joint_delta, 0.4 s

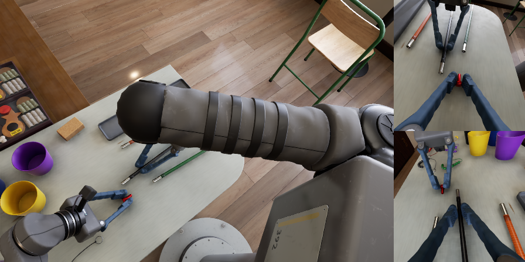R joints 94 -23 145 118 82 122 143, 433 -135 19, 32 77 -56, 92 -38 0, 9. L joints 52 31 -73 91 -99 77 -92, 429 -28 19, -32 -67 -67, -90 43 0, 12. Camera 269 58 763, 9 -46 -89, -89 -43 13

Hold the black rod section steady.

R506504499507491503494496 L508503504511500503513488
